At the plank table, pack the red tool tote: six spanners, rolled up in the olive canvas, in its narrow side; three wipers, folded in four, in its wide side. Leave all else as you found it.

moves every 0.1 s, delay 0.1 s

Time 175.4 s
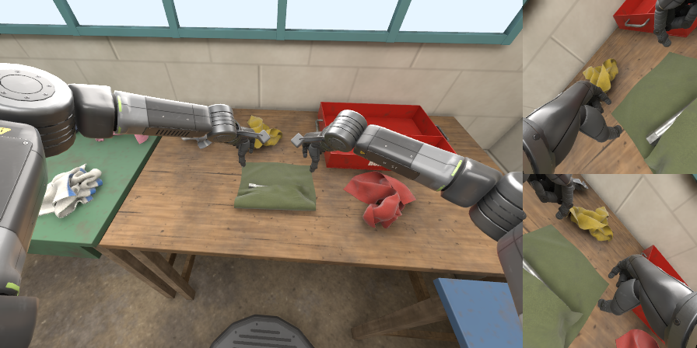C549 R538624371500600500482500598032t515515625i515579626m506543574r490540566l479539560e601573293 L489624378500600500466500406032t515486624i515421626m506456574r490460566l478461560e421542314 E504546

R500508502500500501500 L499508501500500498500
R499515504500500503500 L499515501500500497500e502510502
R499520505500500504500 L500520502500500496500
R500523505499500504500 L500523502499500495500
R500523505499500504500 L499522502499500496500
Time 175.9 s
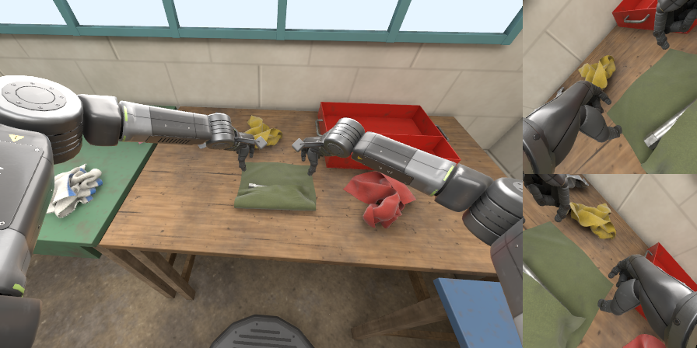C549 R538631373496600499482500598032t515515625i515579626m506543574r490540566l479539560e600576292 L489632379505600499466501406032t515486624i515421626m506456574r490460566l478461560e421546315 E504546

R500518504500500503500 L499517501500500497500
R500514502500500502500 L500513500500500498500
R500508500 L500508500
R500506499 L500507499
R500503499 L500504499
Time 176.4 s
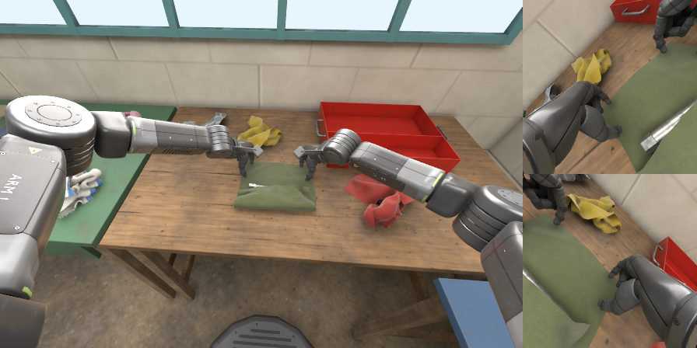C549 R538640375491600498482500598032t515515625i515579626m506543574r490540566l479539560e598580292 L489640379509600498466502406032t515486624i515421626m506456574r490460566l478461560e421553315 E504546

R500502499
L499502499
Rt500500499i499500499
Lt501499500
R500502499
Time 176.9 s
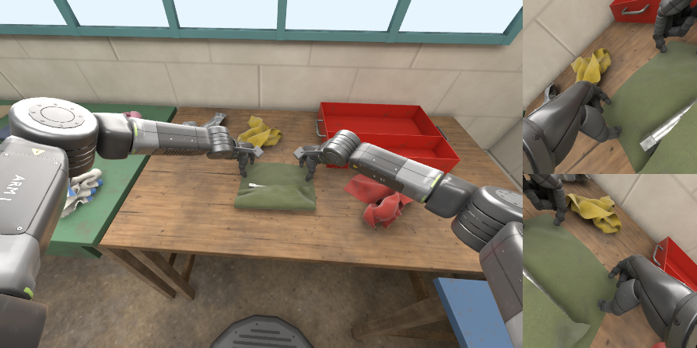C549 R538640376491600499482500598032t515514624i515579625m506543574r490540566l479539560e598581292 L489640380509600498466502406032t515486624i515421626m506456574r490460566l478461560e422554316 E504546

hold
Rt500505500i500495500 Lt500495500i500505500
hold
Li500505500
Rt500504501i500496501 Lt500495500i500506500
Rt500504500 Li500506500
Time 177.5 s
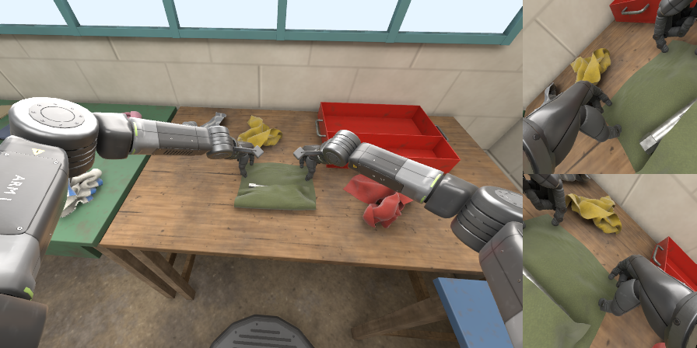C549 R538640376491600499482500598028t515516624i515576625m506543574r490540566l479539560e597581293 L489640380509600498466501406028t515484624i515426626m506456574r490460566l478461560e422554316 E504546

Ri500496500 Li500506500
Rt500505500i500493500 Lt500495500i500506500
Rt500504500 Li500506500
Rt500504500i500494500 Lt500495500i500506500
Rt500505500i500493500 Lt500494500i500506500
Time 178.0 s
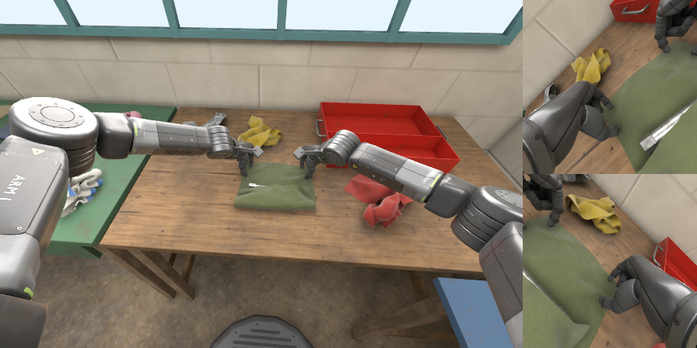C549 R538640376491600499482499598021t515521624i515571626m506543574r490540566l479539560e598581293 L489640380509600498466501406022t515483624i515435626m506456574r490460566l478461560e422554316 E504546

Ri500493500 Li500506500
Rt500504500i501492499 Lt500494500i501507500
Rt500505500i501491499 Lt500493500i501507500
Lt500492500i501507500
Rt500505500i500495500 Lt500492500i501507499
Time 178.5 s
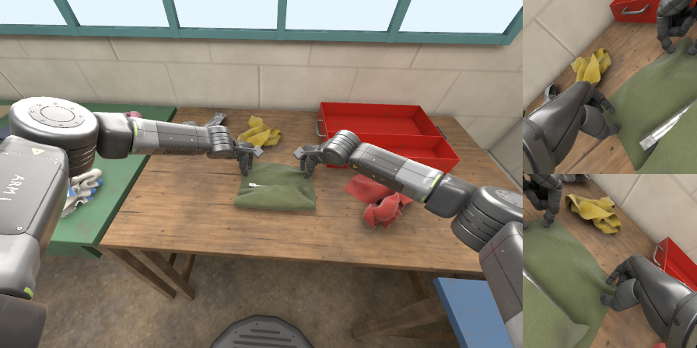C549 R538640376491600499482499598011t515527625i515561625m506543574r490540566l479539560e598581293 L489640380509600498466501406014t515479625i516445626m506456574r490460566l478461560e422554316 E504546

Rt500505500i501495500 Lt500492499i501507498
Rt500506500i501495500 Lt500491499
Rt500506500i501495500 Lt500490498i501505498
Rt500507499i501495500 Lt501476493i503518492m500500497r500500498l501500498
Rt499508499i500495499 Lt499494500i500499501m499500500r500500501l501500500
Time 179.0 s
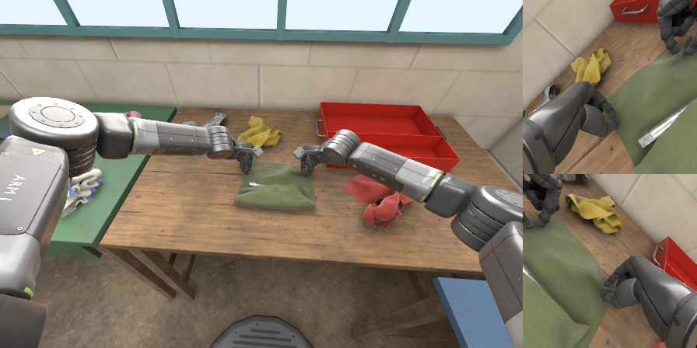C549 R538640376491600498482500598002t516532625i517555626m506543574r490540566l479539560e597581293 L489640380509600498466501406000t516470624i518455623m506456574r490460566l478461560e422554316 E504546

Rt499507499i500494499 Lt499497501i499496502m500500501r500500501
Rt499502500 Lt499496500
Ri501495499 Lt499494500
Rt500512497i501491497l500500499 Lt499493500
Rt502527490i505476489m500500497r500500498l500500498 Lt499493498i500501499m500500499
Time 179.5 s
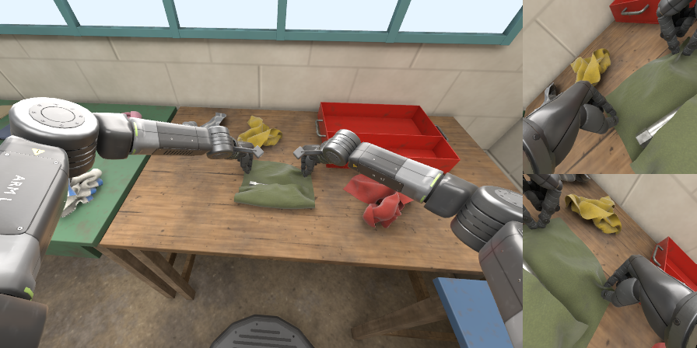C549 R538640376491600499482500598000t515534625i516553626m506543574r490540566l479539560e597581293 L489640380509600498466502406000t516466625i517452624m506456575r490460566l479461560e422554316 E504546

Rt505540480i508464478r500500497l500500497 Lt501478491i503517492m500500497r500500498l500500498
Rt505544477i508462475m500500497r500500497l501500497 Lt504465482i507531481r500500497l500500497
Rm500500497r500500497 Lt505461478i508535476m500500497r500500497
Rt505542477i508463475m500500497r500500497l501501497 Lt505462479m500500497r500500497l501500497
Rm500500497r500500497 Lm500500497r500500497
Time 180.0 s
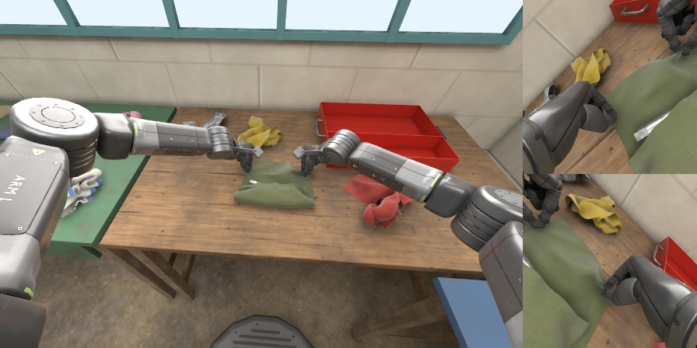C549 R538640376491600498482500598000t516536625i517549625m506543570r490540562l479539556e597581293 L489640380509600498466502406000t514461624i518454624m506456571r490460563l479461557e422554316 E504546

Rm500500497r500500497l500500498 Lm500500497r500500497l501499498
Rm500500497r500501497l500500498 Lm500500497r500500497l500499498
Rm500500497l500500498 Lm500500497l500500498
Rm500500497l500501498 Lm500500497r500499497l500500498
R501501499m500501498r499501498 L498500500m500500497l500499498
